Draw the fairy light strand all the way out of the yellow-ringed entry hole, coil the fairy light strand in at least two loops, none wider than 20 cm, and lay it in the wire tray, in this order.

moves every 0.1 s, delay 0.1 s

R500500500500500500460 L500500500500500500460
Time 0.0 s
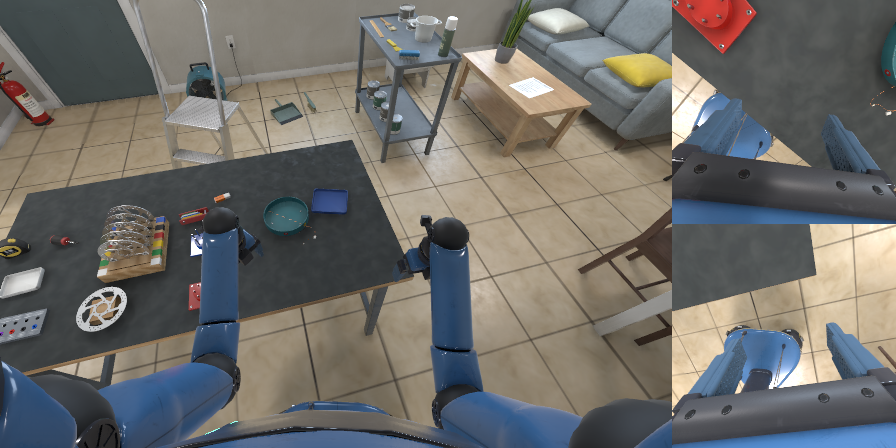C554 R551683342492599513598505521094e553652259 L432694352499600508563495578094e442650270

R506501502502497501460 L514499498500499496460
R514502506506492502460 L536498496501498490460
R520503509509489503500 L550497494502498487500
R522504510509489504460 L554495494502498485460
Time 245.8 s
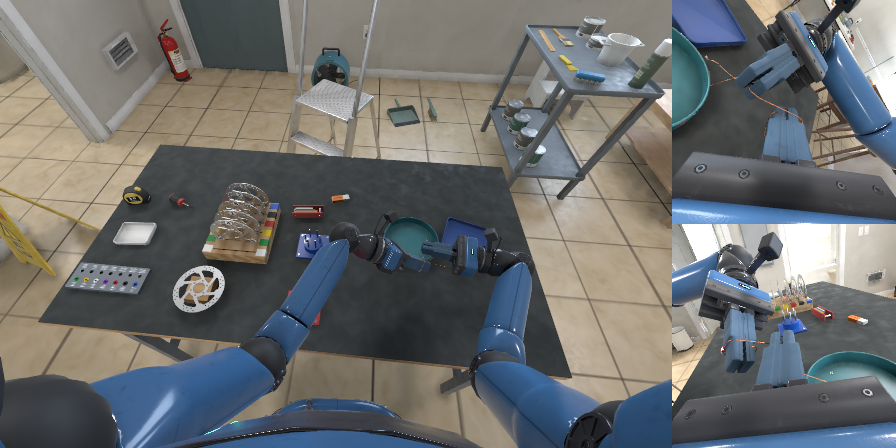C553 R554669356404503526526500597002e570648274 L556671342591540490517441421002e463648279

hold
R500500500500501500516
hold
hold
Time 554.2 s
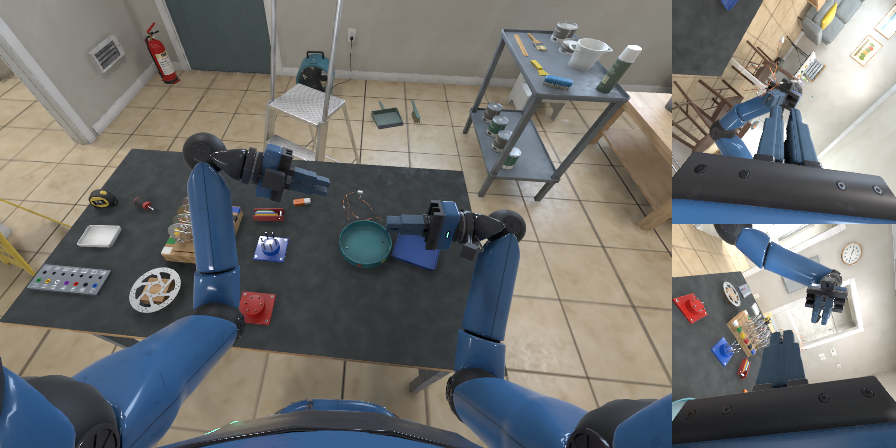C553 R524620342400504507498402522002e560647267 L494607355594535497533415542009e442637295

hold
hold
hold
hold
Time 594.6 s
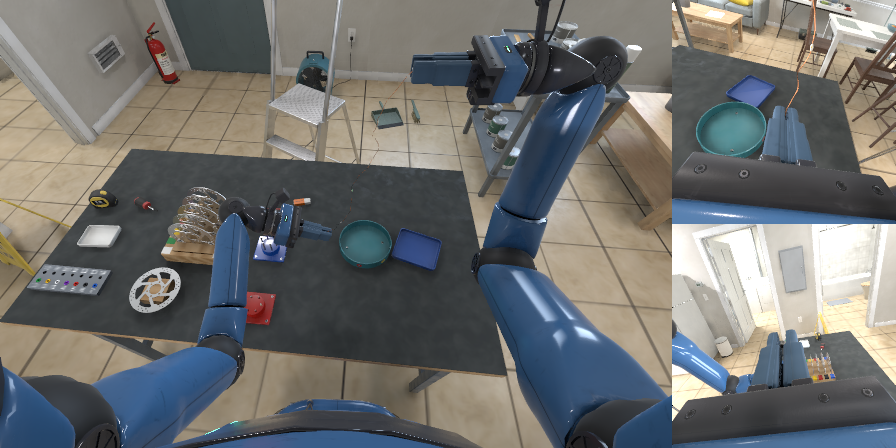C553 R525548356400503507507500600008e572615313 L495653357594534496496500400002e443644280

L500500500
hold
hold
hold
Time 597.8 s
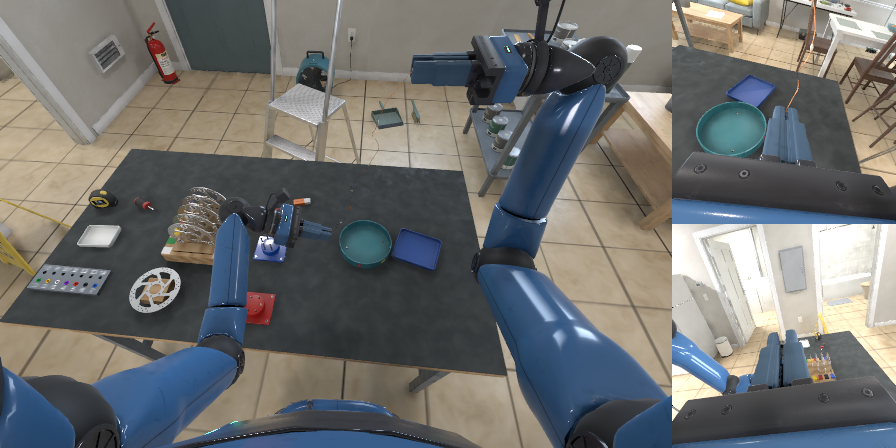C553 R525548356400504507507500600008e572615313 L495653357594534496496500400002e443644280

hold
hold
hold
hold
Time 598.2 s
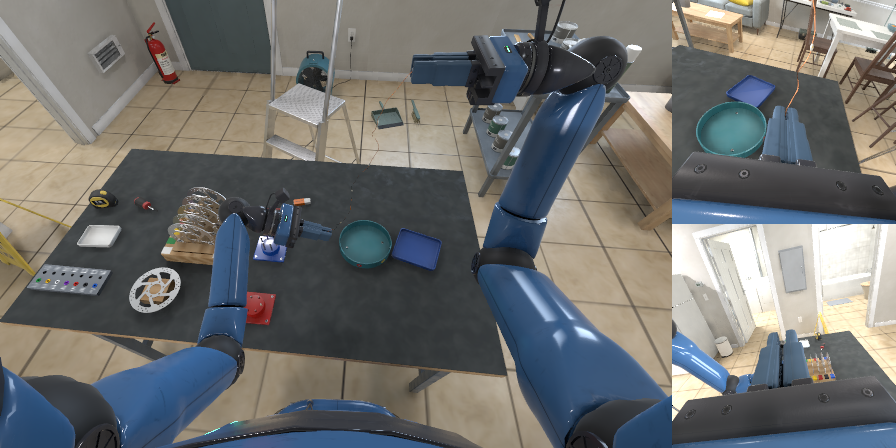C553 R525548356400504507507500600008e572615313 L495653357594534496496500400002e443644280

R495493500
R490487500
R488485500
R488485500
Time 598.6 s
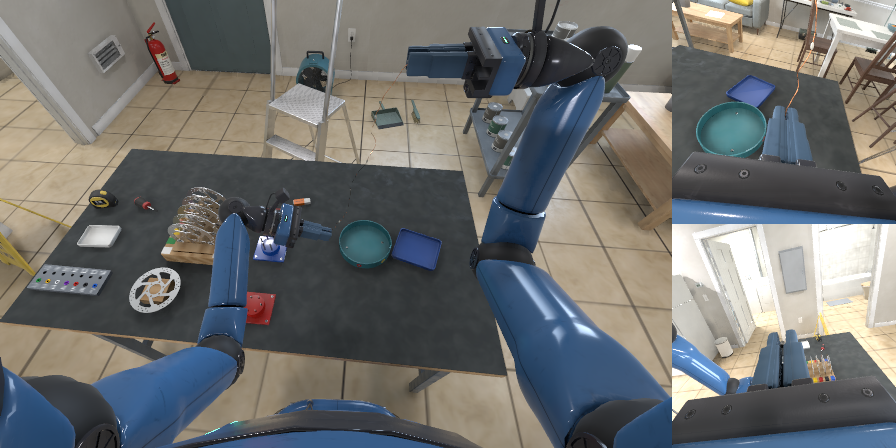C553 R523546357400504507507500600008e571613314 L494653357594534496496500400002e443644280

R488485500
R489485500
R489485500
R490486499
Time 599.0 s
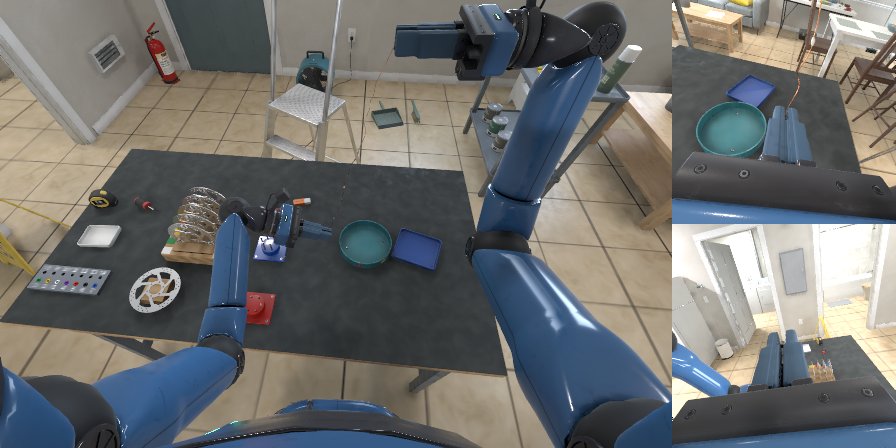C553 R517538357400504507507500600008e569609318 L495653357594534496496500400002e443644280

R494492499
R498497500
R500499500
hold
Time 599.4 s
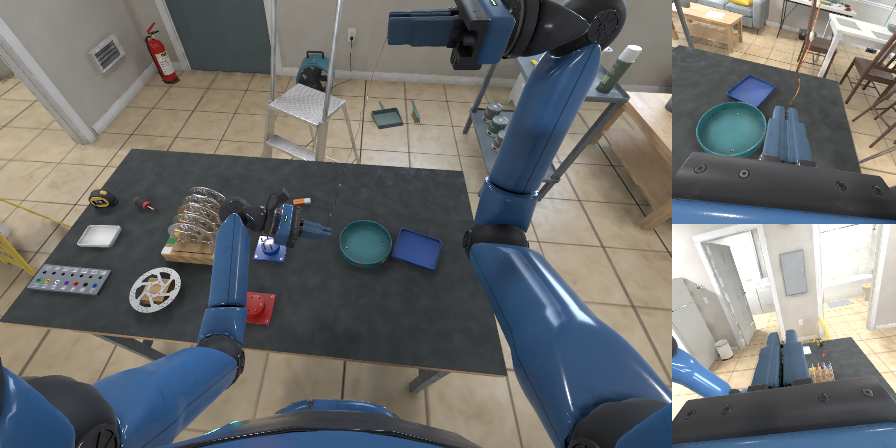C553 R515536357400504507507500600008e567606320 L495653357594534496496500400002e443644280

hold
hold
hold
hold
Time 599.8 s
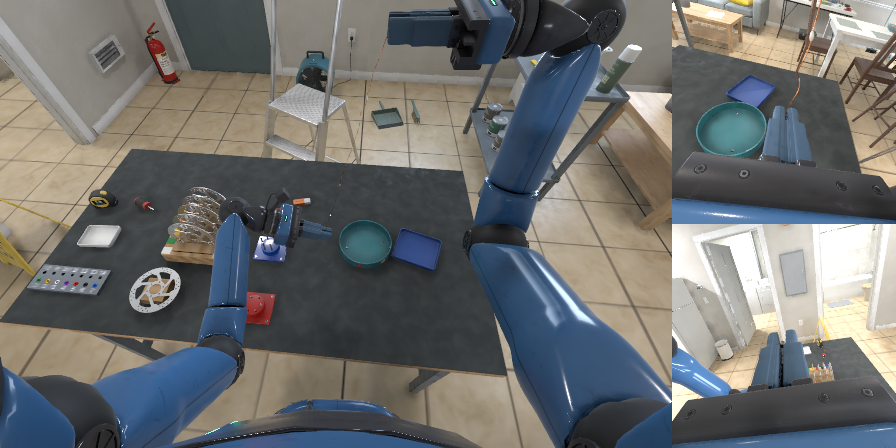C553 R515536357400504507507500600008e567606320 L494653357594534496496500400002e443644280

hold
hold
hold
hold
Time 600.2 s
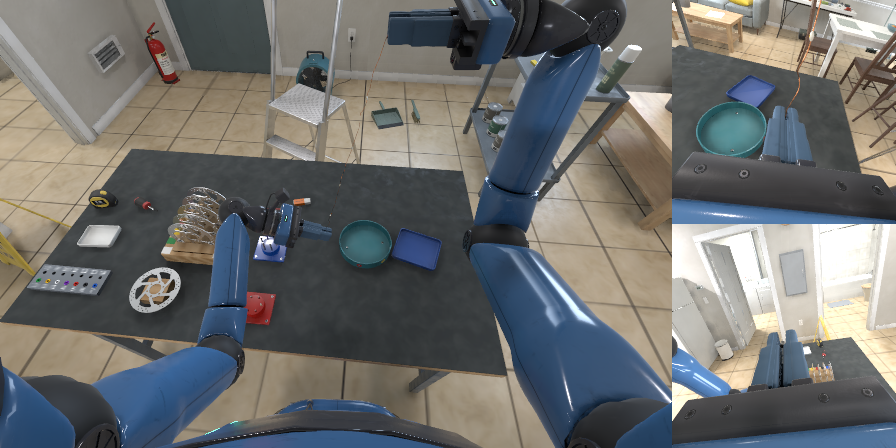C553 R515536357400504507507500600008e567606320 L495653357594534496496500400002e443644280

hold
hold
hold
hold
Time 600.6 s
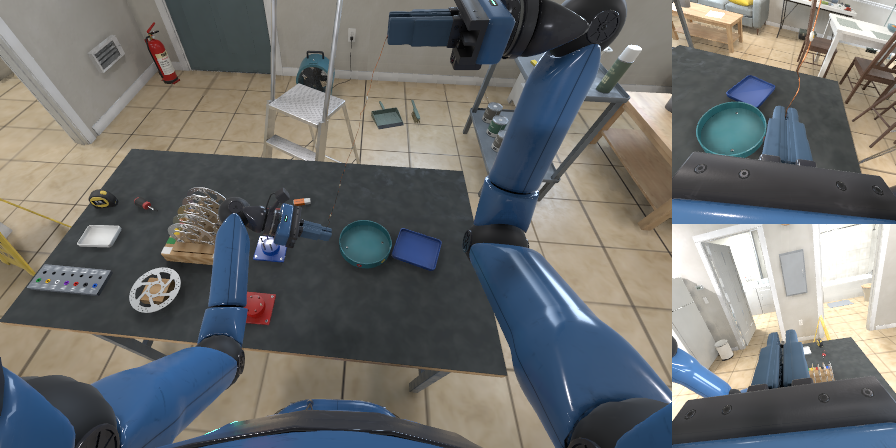C553 R515536357400504507507500600008e567606320 L495653357594534496496500400002e443644280

hold
hold
hold
hold
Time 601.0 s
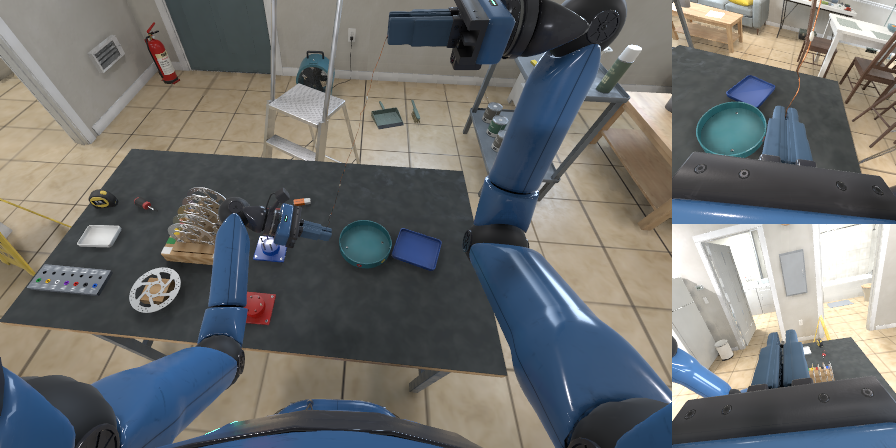C553 R515536357400504507507500600008e567606320 L495653357594534496496500400002e443644280

hold
hold
hold
hold
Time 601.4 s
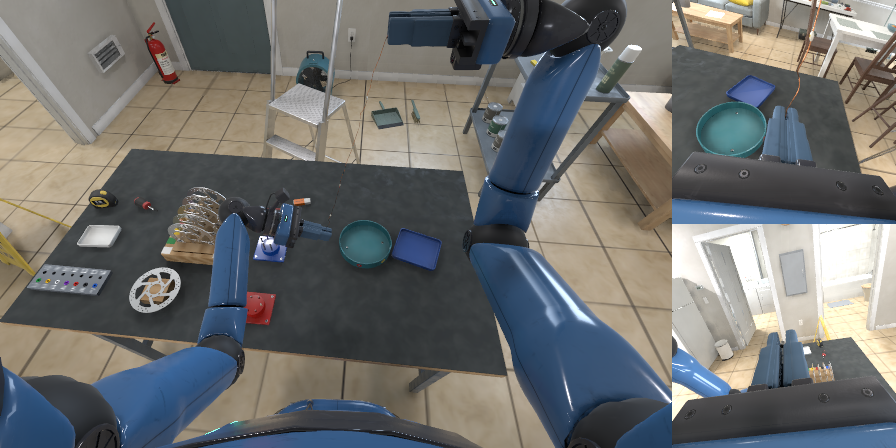C553 R515536357400504507507500600008e567606320 L495653357594534496496500400002e443644280

hold
hold
hold
hold
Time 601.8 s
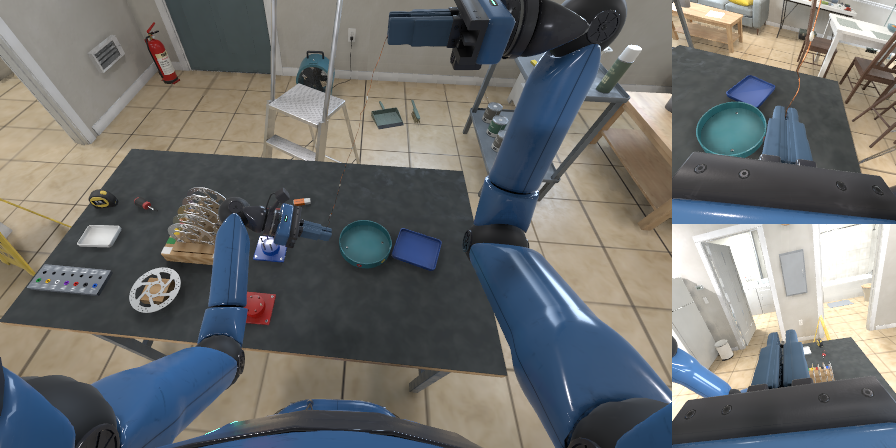C553 R515536357400504507507500600008e567606320 L495653357594534496496500400002e443644280

hold
hold
hold
hold
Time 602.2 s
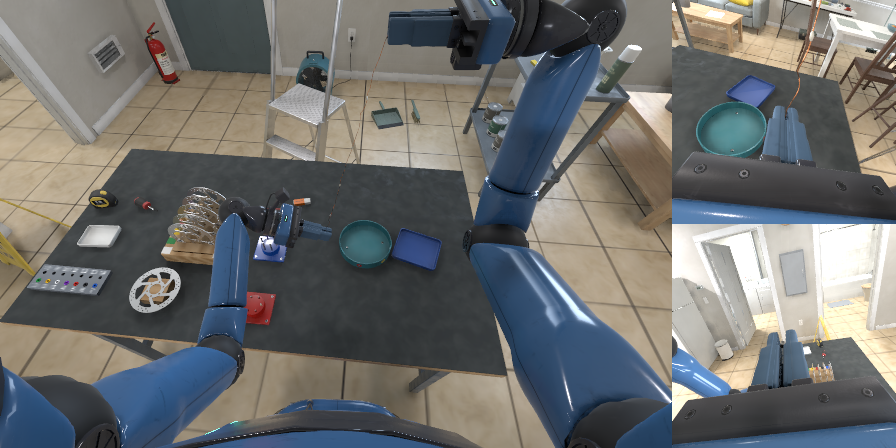C553 R515536357400504507507500600008e567606320 L495653357594534496496500400002e443644280

hold
hold
hold
R500501497 L500500500520507500500
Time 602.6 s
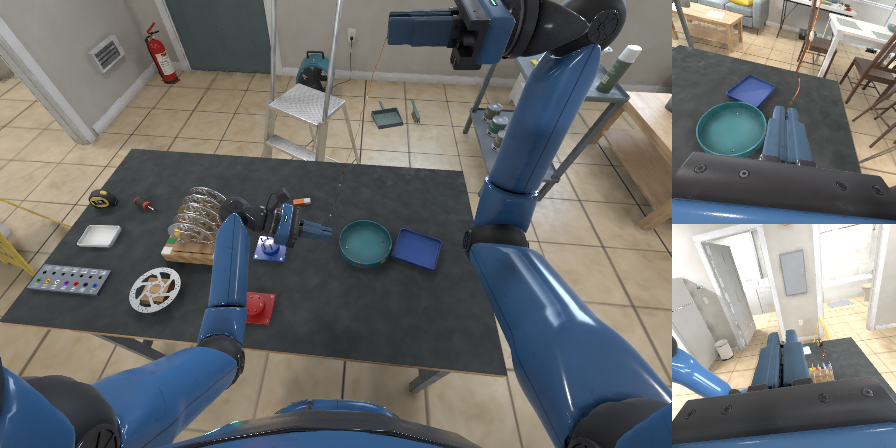C553 R515536357400504507507500600008e567606320 L495653357594534496496500400002e443644280

R499502495 L500500500541514499500
R499502494 L500500499547517498500
R499503494 L500500499548518499500
R499504495 L500499500548517499500
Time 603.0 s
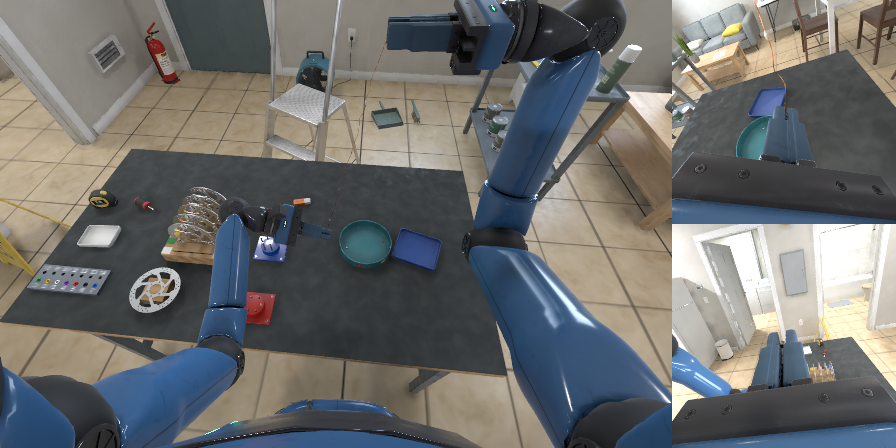C553 R514537355400504507507500600008e567607319 L494653357594534496477554419002e443644280

R499505496 L500499500548517498500
R499505497 L500500500548518498500
R498506498 L500500500548518499500
R498506497 L500500500547517499500
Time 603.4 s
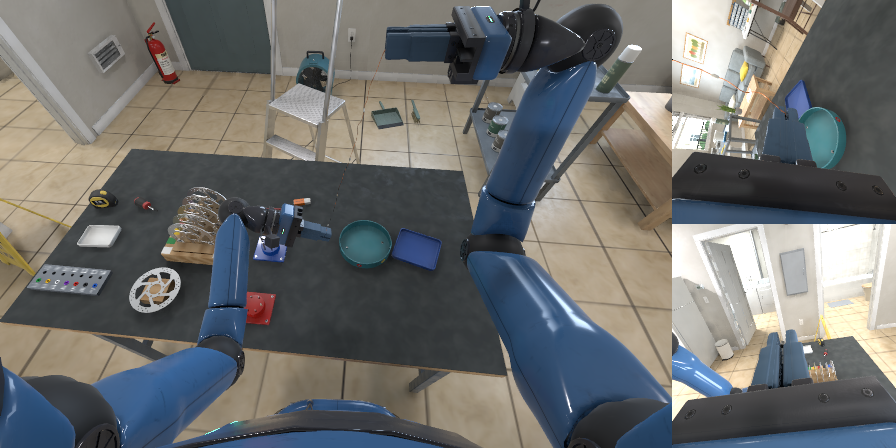C553 R514539353400503507507500600008e567610318 L495653357594534496466593483002e443644280

R498507496 L500500500548517499500
R498507497 L500500500548518498500
R497507498 L500500499548518498500
R497508499 L500500500548517499500
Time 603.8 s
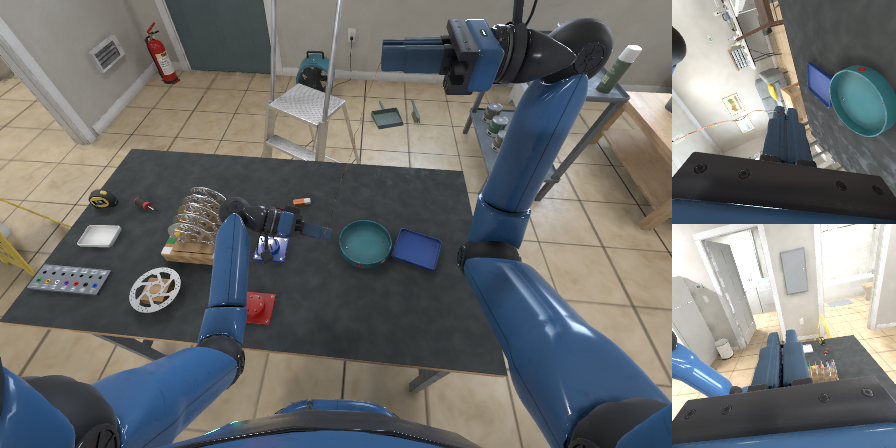C553 R513542352400503507507500600008e566612316 L495653357594534496474578557002e443644280

R498508501 L499499500548517499500
R498508503 L500499500548518498500
R498507503 L500500500548517498500
R498507500 L500500499548517499500
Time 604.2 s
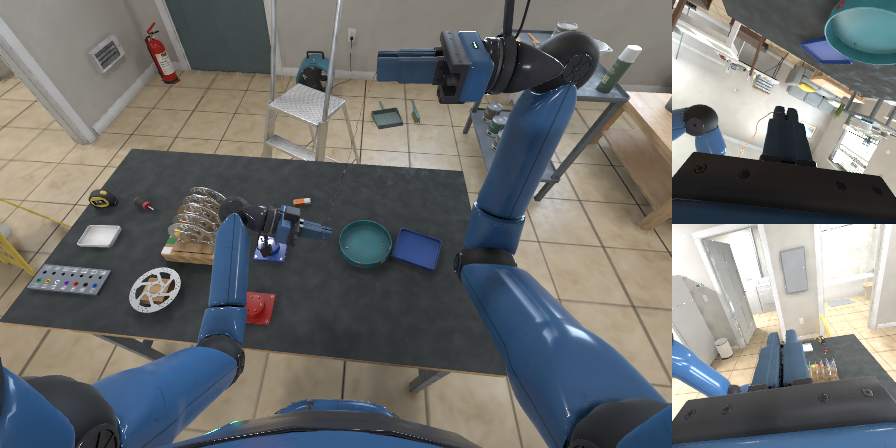C553 R512546353400503507507500600008e565615314 L495653357594534496497518598002e443644281

R498507497 L500500499547517499500
R498507496 L500500500547518498500
R497507498 L500500500548518498500
R497508500 L500500500548517499500
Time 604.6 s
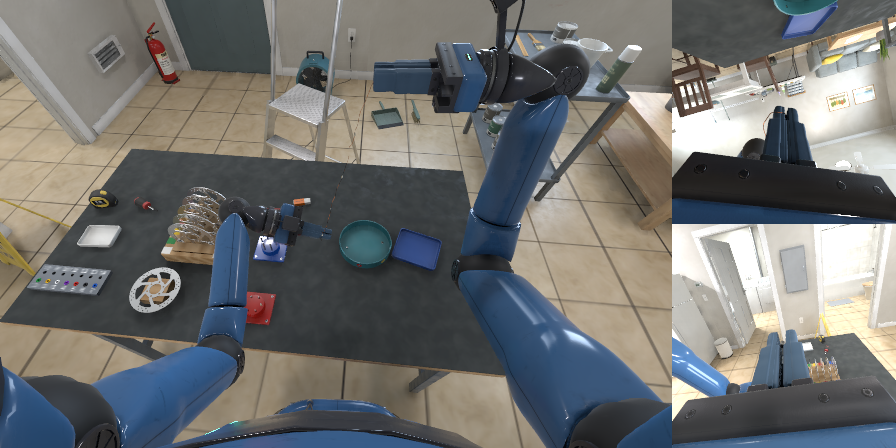C553 R511549352400504507507500600008e564618312 L494653357594534496522449583002e443644281

R498507500 L500500500545516499500
R499504500 L500500499528510499500
hold
hold
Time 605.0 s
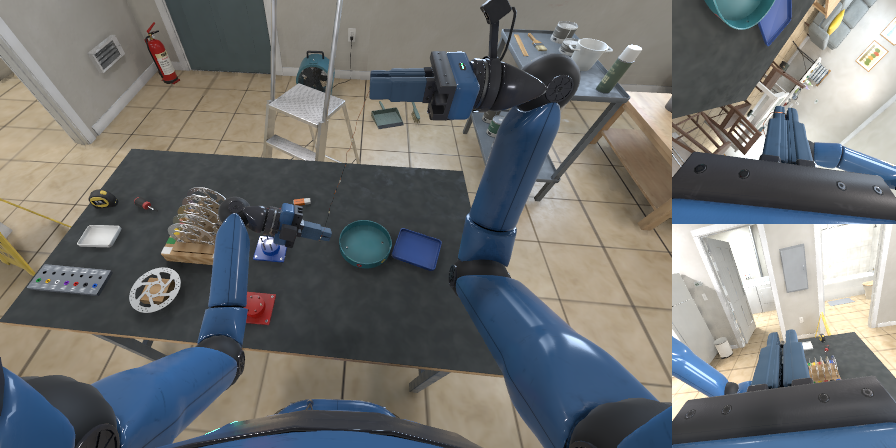C553 R510552352400504507507500600008e563620310 L495653357594534496533415542002e443644280

L500499500500500500500
hold
hold
L500500500
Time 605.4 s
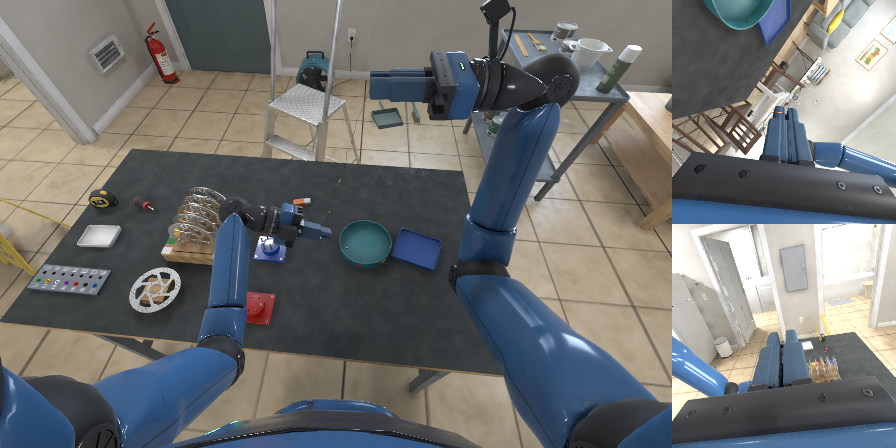C553 R510552352400504507507500600008e563620310 L495653357594534497533415541002e443644280

hold
hold
hold
hold
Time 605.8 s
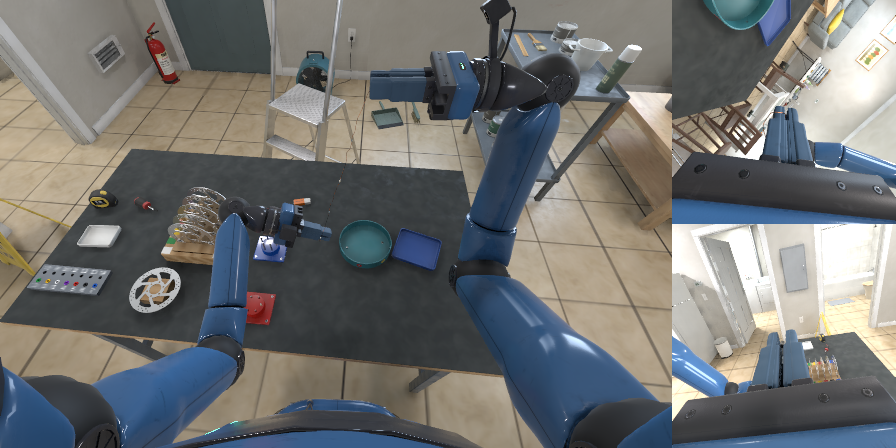C553 R510552352400504507507500600008e563620310 L495653357594534496533415542002e443644280

hold
hold
hold
hold
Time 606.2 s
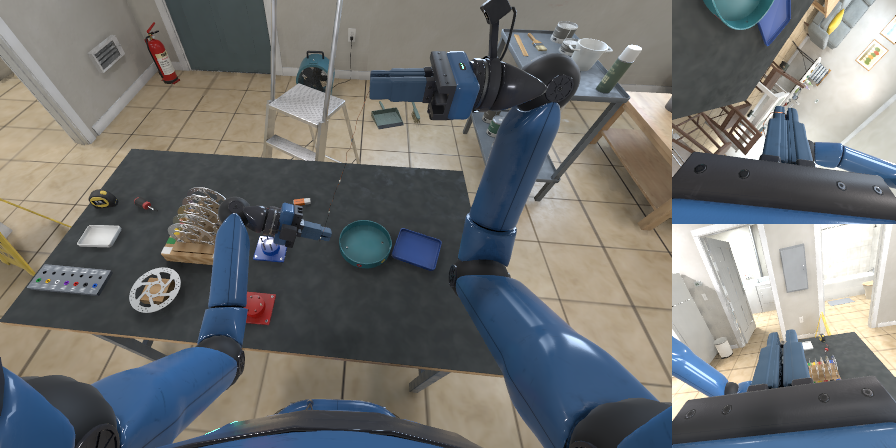C553 R510552352400504507507500600008e563620310 L495653357594534496533415542002e443644280

hold
hold
hold
hold
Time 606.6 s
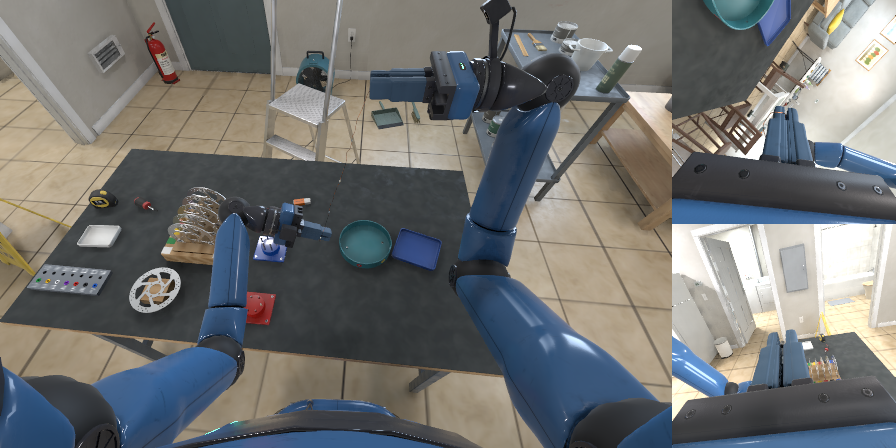C553 R510552352400504507507500600008e563620310 L495653357594534496533415542002e443644280

hold
hold
hold
hold
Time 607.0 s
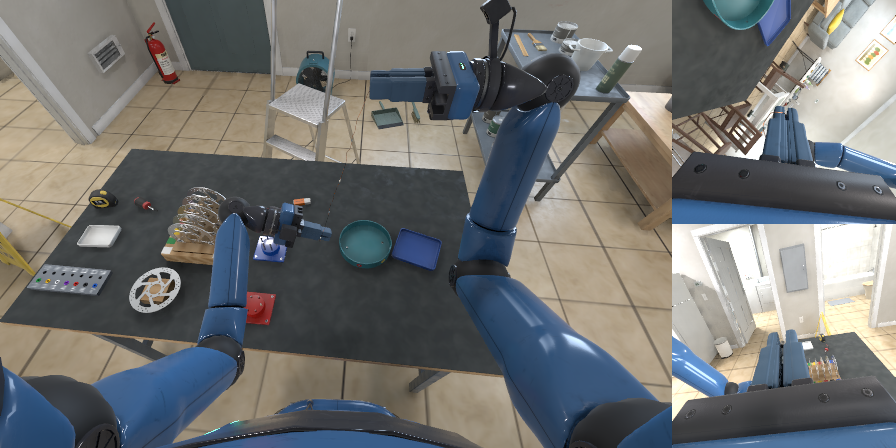C553 R510552352400504507507500600008e563620310 L495653357594534496533415542002e443644280

hold
hold
hold
hold
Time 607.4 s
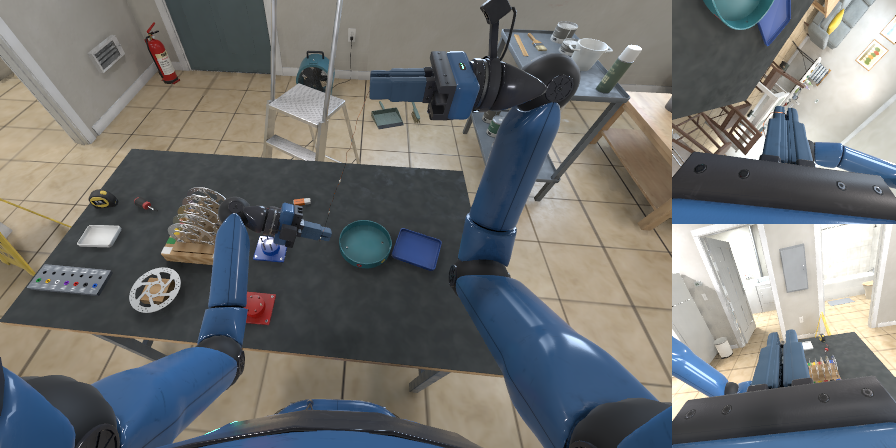C553 R510552352400504507507500600008e563620310 L495653357594534496533415542002e443644280

hold
hold
hold
hold
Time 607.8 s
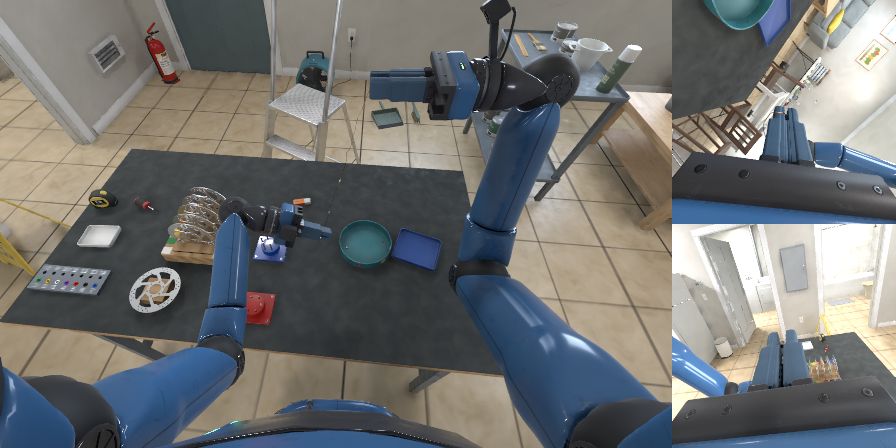C553 R510552352400504507507500600008e563620310 L495653357594534496533415542002e443644280

hold
hold
hold
hold
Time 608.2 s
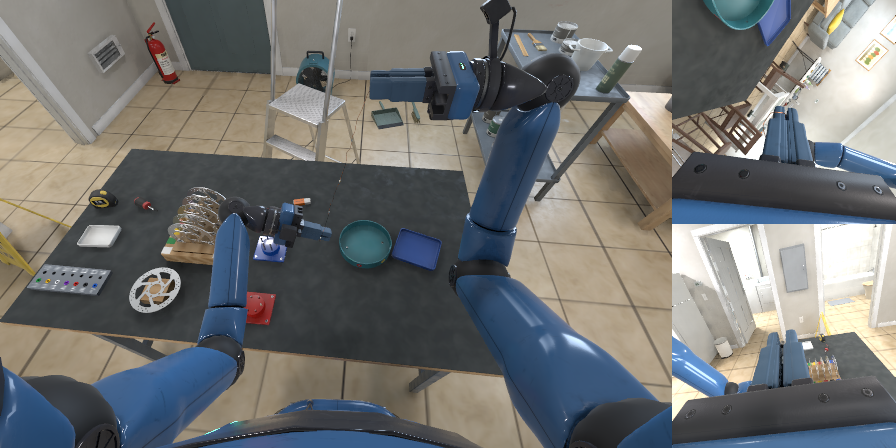C553 R510552352400504507507500600008e563620310 L495653357594534496533415542002e443644280

R498511517 L498504484500500500514
R496522536 L497506467
R496521544 L499500458
R497517546 L502490456
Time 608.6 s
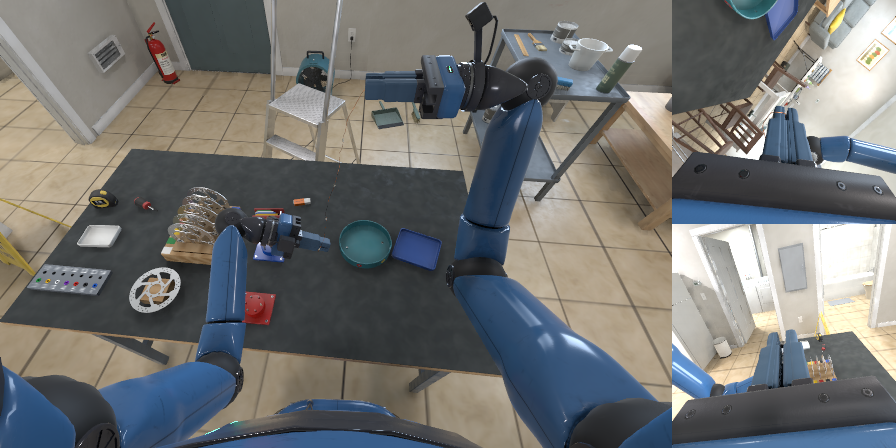C553 R509558363400503507507501600008e561620310 L494654348594535497533415542002e443647273

R496519546 L504483457
R495522545 L506479458
R494527542 L509475461
R492532538 L510471465
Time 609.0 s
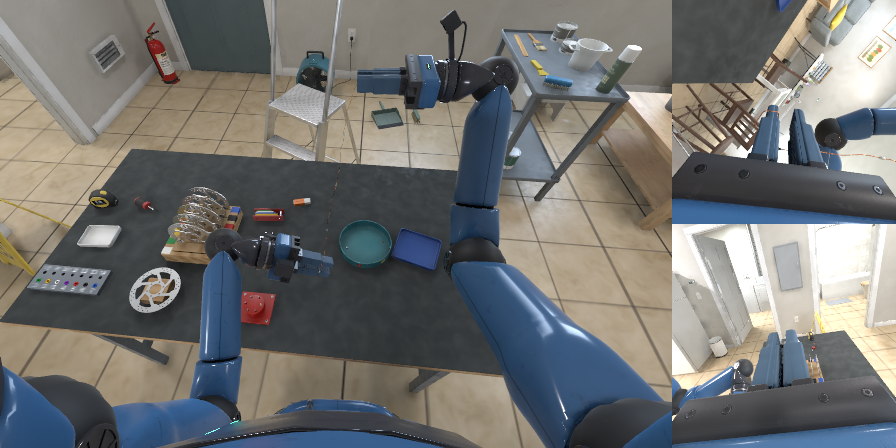C553 R508565380400503506506500600008e560614315 L495648332594535497533415542016e444650257

R490535533 L511467469
R488539529 L512465473
R487542524 L513462478
R486544519 L514460483
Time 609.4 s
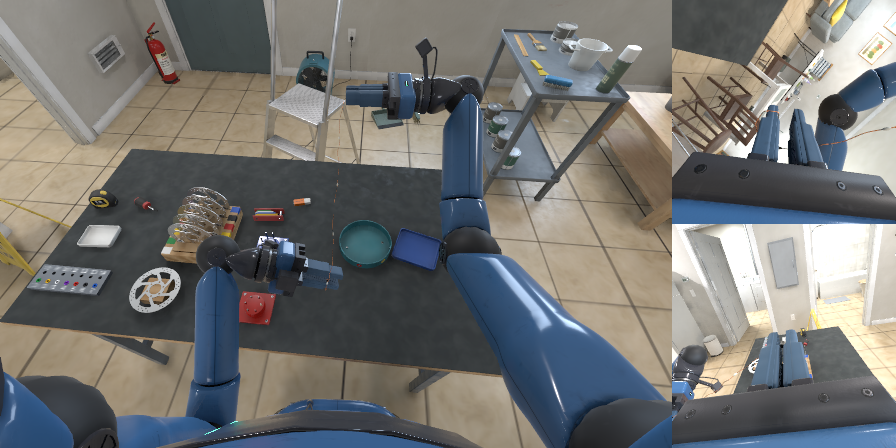C553 R503583396400503507507500600008e557611318 L501632317594535497533415542016e444651249

R486545513 L515458489
R486546508 L515457494
R485548502 L515457499
R485547496 L516457503
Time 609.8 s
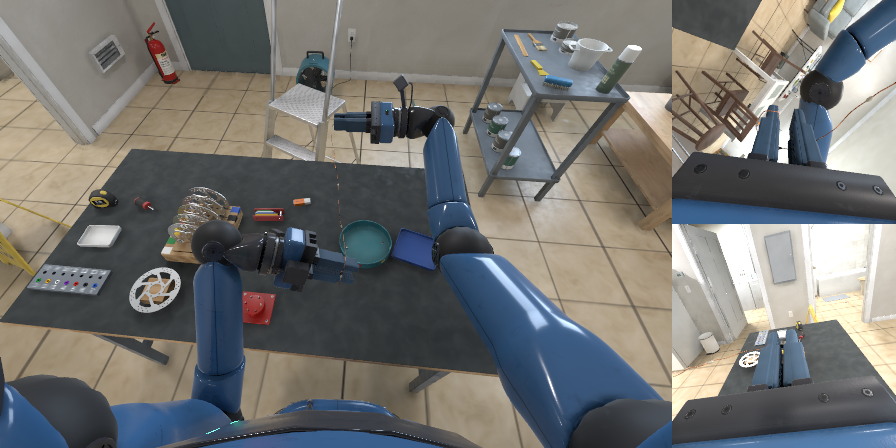C553 R497603401400503507507500600008e554611318 L507613312594535497533415542016e445650256

R485546489 L516458509
R485545483 L515459515
R486542477 L515461520
R487539472 L515463525
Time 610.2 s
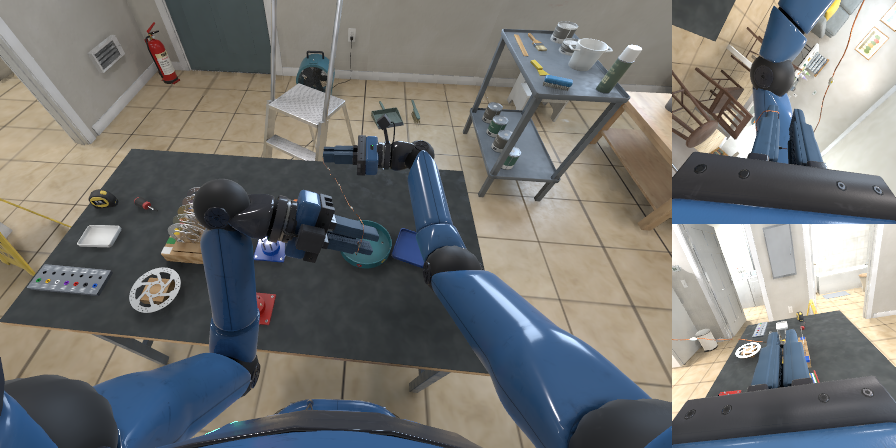C553 R490624396400503507507500600008e551618313 L514595317594535496533415542016e450645278

R488535467 L513467530
R489532462 L511471534
R491527458 L509476538
R493521455 L508480541
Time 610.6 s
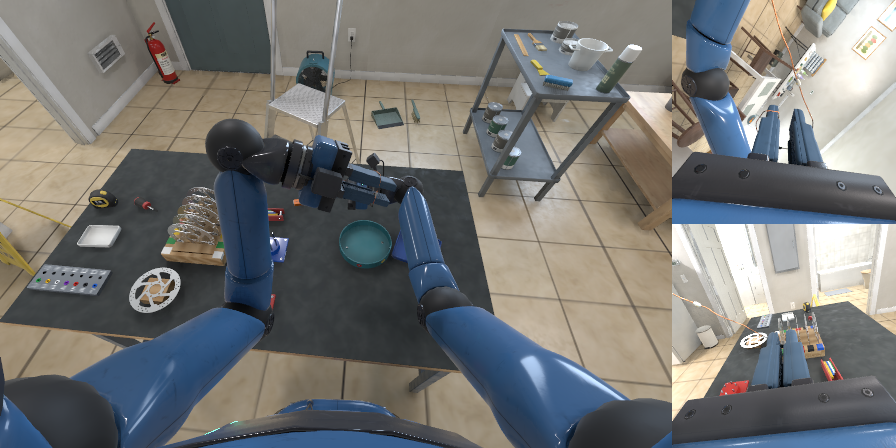C553 R485639380400504507508500600008e549631299 L520581331594535496533415542016e456634298

R495515452 L506486543
R497510450 L504491545
R499503450 L502497546
R501497450 L500503547
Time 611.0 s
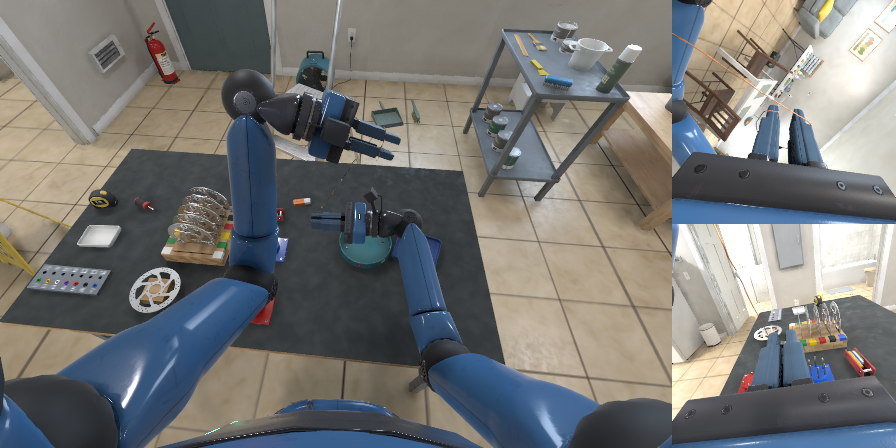C553 R483645359400504508508500600008e549643278 L522576351594535496533415542015e458624310

R503491450 L498509546
R505486451 L496514545
R507480454 L494520542
R509474457 L492525539
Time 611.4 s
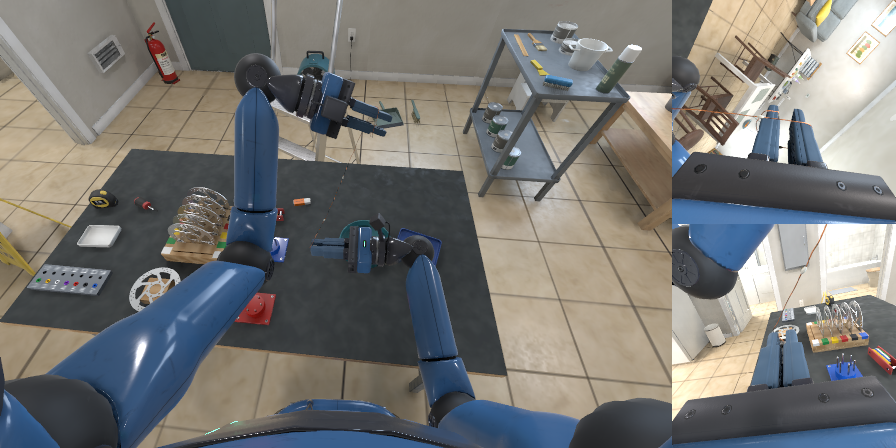C553 R485640338400504508508501600008e551649257 L521580370594534496533415542016e457617316

R512467463 L489532534
R514462469 L487536529
R516458476 L485540523
R517455483 L485542516
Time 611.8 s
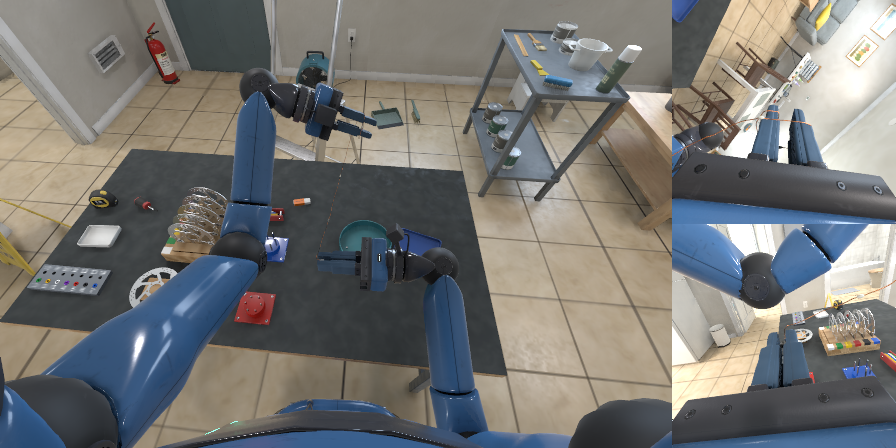C553 R490625323400504508508500600008e552651244 L517595385594534496533415542016e454615319

R518453490 L485544508
R518452496 L484544501
R518453503 L484542493
R518454509 L485539486
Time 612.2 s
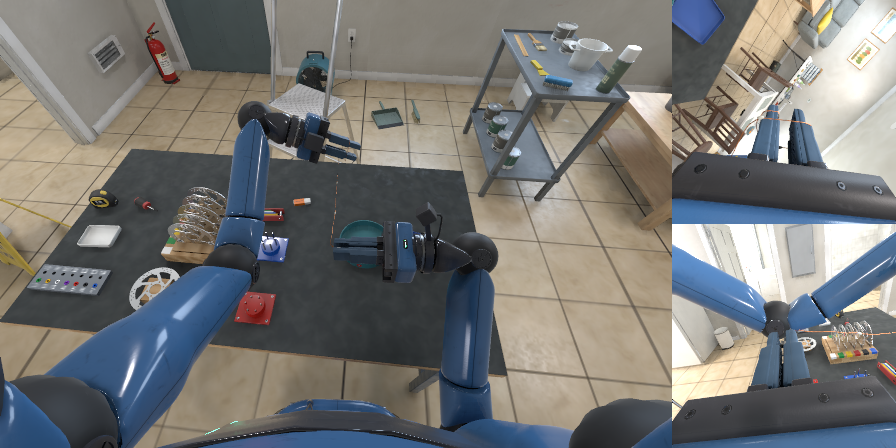C553 R498605319400504508508500600008e552650249 L510614387594534496533415542016e450620315

R518456515 L486535479
R517458522 L488531473
R516462529 L490525469
R514467535 L492520466
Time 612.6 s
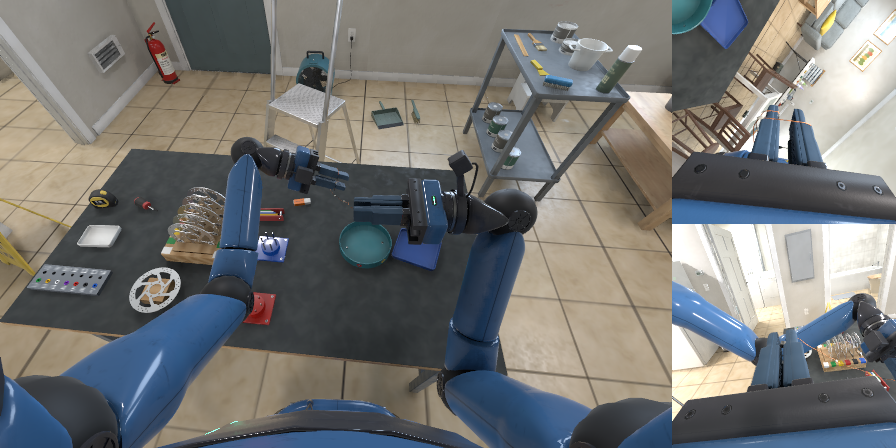C553 R506586327400504507507500600008e556646270 L504629377594534497532415542016e447630304

R512474540 L494514464
R510479544 L496508464
R508486547 L498503464
R506494549 L499499465
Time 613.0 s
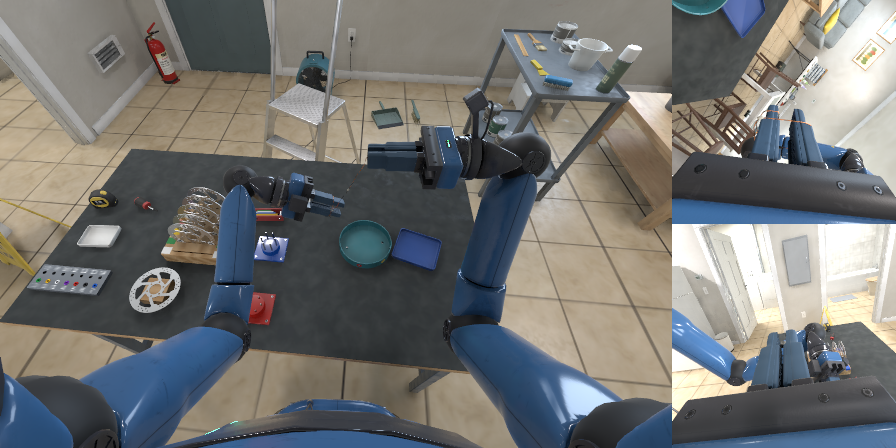C553 R511575345400504506506500600008e561637291 L502634362594535497533415542016e445640290

R502502550 L501494466
R499509550 L503489468
R497516548 L504485471
R495523545 L505482474
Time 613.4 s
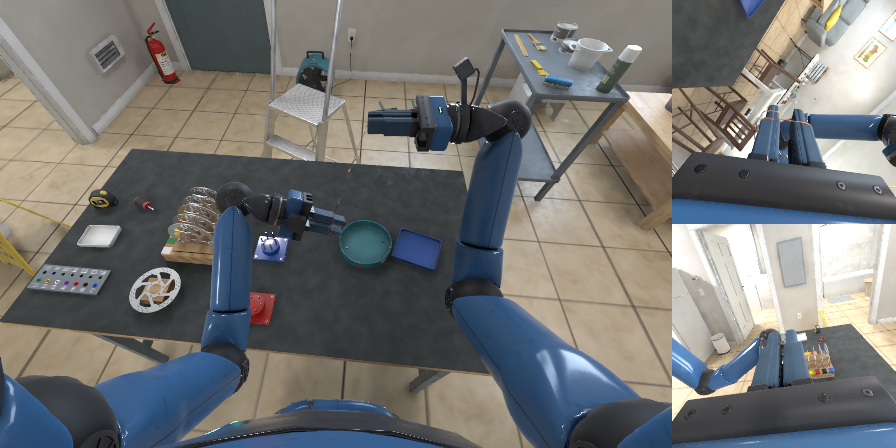C553 R512575364400503506506501600008e562628303 L502632349594535497533415542016e445645278

R492531541 L507479479
R490537535 L509477484
R488542528 L509475489
R486545522 L509474494
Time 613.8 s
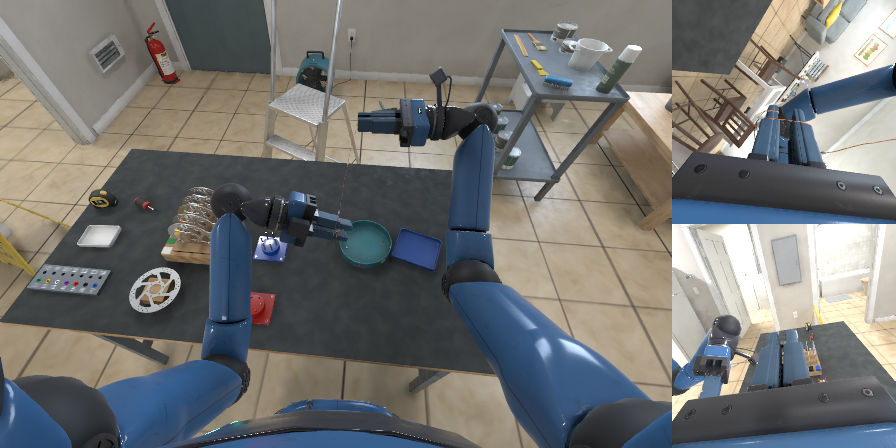C553 R509590384400503506506501600008e560623308 L505621339594535497533415542016e446646274

R485548513 L509474499
R484549505 L509475503
R484548496 L509477507
R484547488 L508479510
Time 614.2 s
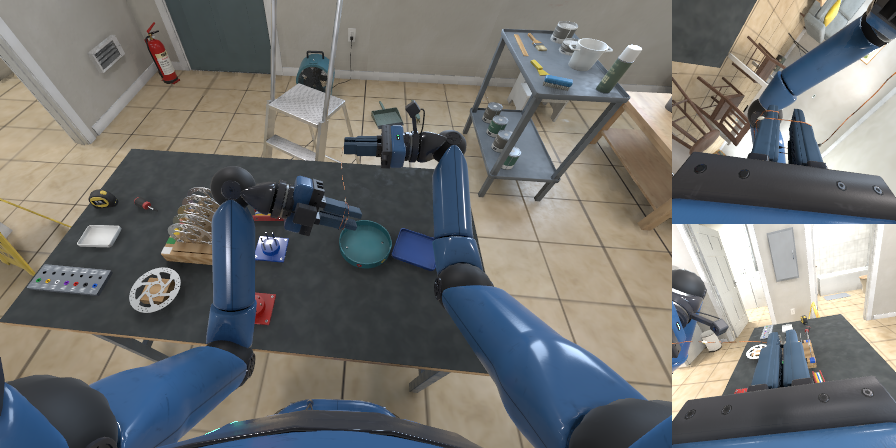C553 R502611388400503507507500600008e556624307 L509610339594535497533415542016e448644281

R485544480 L507482513
R485540472 L506485515
R487534465 L504489518
R489527459 L503493519
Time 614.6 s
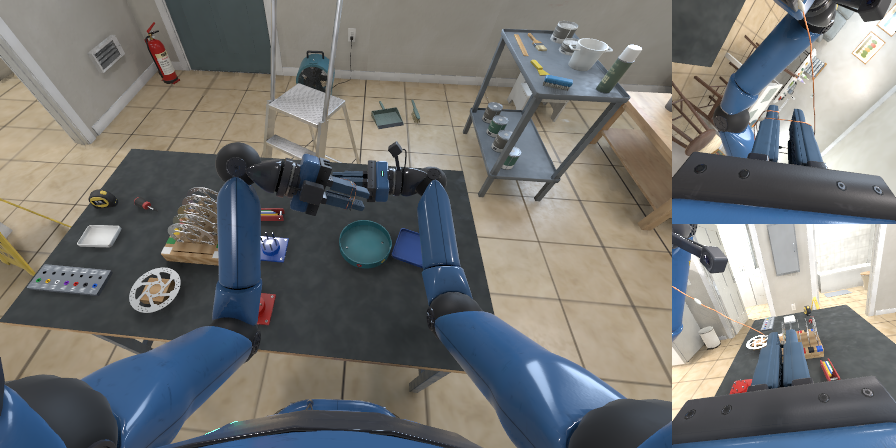C553 R496627381400503507507500600008e553633297 L512604344594535496533415542016e450640290

R491520454 L502496518
R494513451 L501499518
R498504450 L499502517
R500497451 L499503515
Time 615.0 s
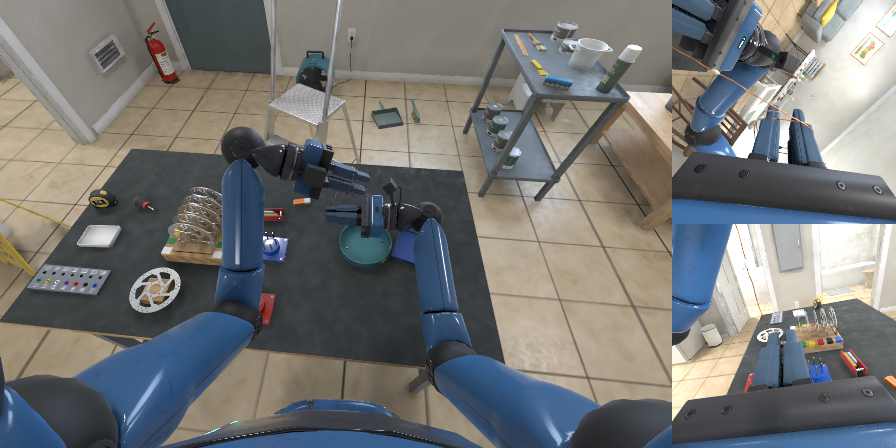C553 R492637358400504508508500600008e552644277 L513602353594534496533415542016e451636296

R501492461 L499504511
R502491473 L498504508
R502494487
hold
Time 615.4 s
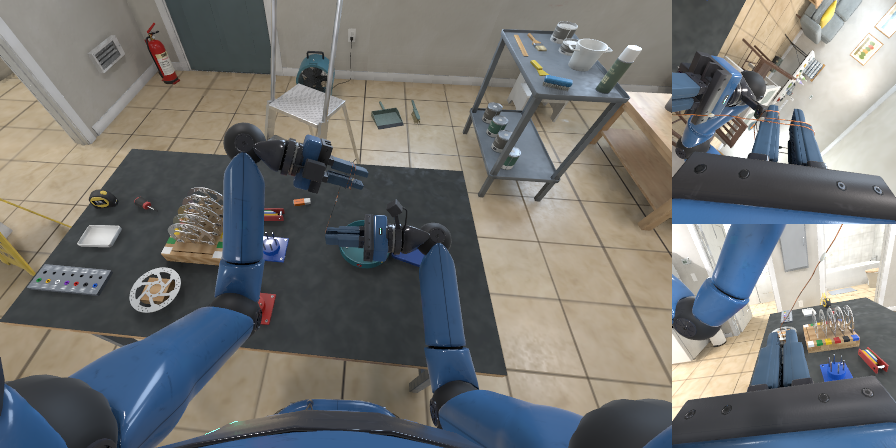C553 R493634344400504508508500600008e552649262 L512604358594534496533415542016e450634299

R500500500
hold
hold
hold
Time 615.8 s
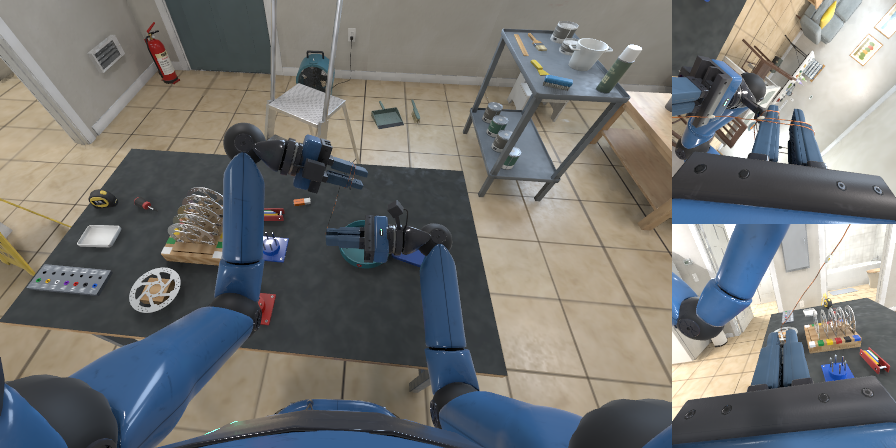C553 R493634343400503507507500600008e552649261 L512604358594534496533415542016e450634298

hold
L500500500
hold
hold
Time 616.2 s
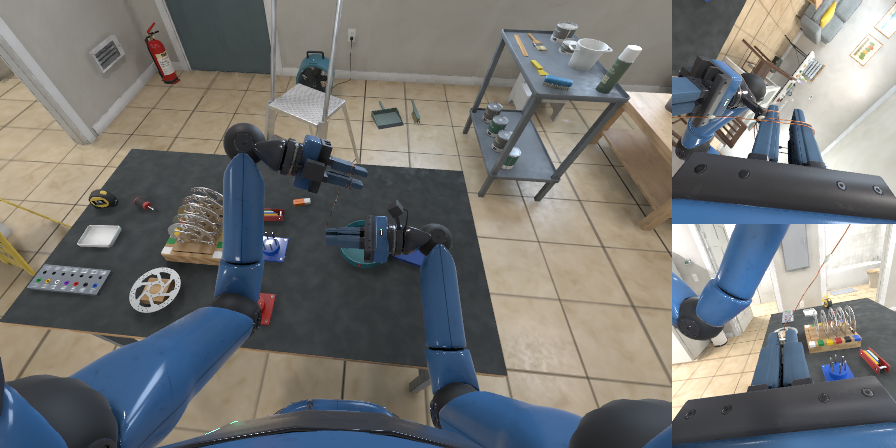C553 R493634343400503507507500600008e552649261 L512604358594534497533415542016e450634299

hold
hold
hold
hold
